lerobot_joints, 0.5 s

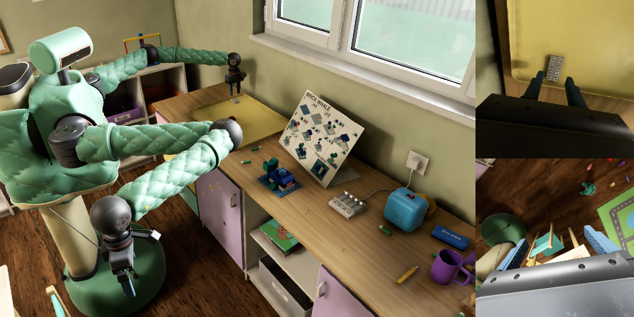R joints 94 13 78 123 81 97 43, 259 -762 960, 0 0 -100, 0 -100 0, 110. L joints 89 62 -95 79 91 -84 -54, 855 591 786, 0 0 -100, -95 -33 0, 43. Torso joints 510. Camera 420 -1374 1712, 18 79 -58, 97 -24 -3
{"right_j1.pos": 94.2, "right_j2.pos": 13.0, "right_j3.pos": 78.2, "right_j4.pos": 123.1, "right_j5.pos": 80.8, "right_j6.pos": 97.1, "right_j7.pos": 42.9, "right_grip.pos": 100, "left_j1.pos": 88.9, "left_j2.pos": 61.6, "left_j3.pos": -94.6, "left_j4.pos": 78.6, "left_j5.pos": 90.6, "left_j6.pos": -84.0, "left_j7.pos": -54.0, "left_grip.pos": 39, "t1.pos": 509.7}

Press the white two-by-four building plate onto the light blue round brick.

{"right_j1.pos": 94.2, "right_j2.pos": 13.0, "right_j3.pos": 78.2, "right_j4.pos": 123.1, "right_j5.pos": 80.8, "right_j6.pos": 97.1, "right_j7.pos": 42.9, "right_grip.pos": 100, "left_j1.pos": 87.6, "left_j2.pos": 61.4, "left_j3.pos": -94.5, "left_j4.pos": 78.2, "left_j5.pos": 90.3, "left_j6.pos": -82.8, "left_j7.pos": -54.2, "left_grip.pos": 39, "t1.pos": 509.6}
